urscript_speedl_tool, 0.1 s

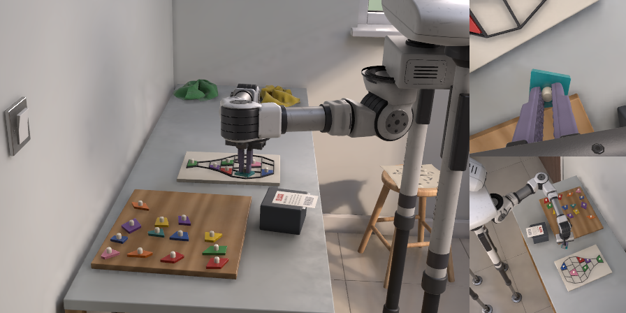R 43 771 1785, 0 100 -1, 95 0 -32, 11. Base. Camera 851, 1 38 92, 100 -2 0

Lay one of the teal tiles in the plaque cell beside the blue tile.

speedl(in_tool([0.220, 0.035, 0.042, -0.01, -0.02, -1.33]), a=5)
rq_move(241)
set_base([0.000, 0.000, 0.00])
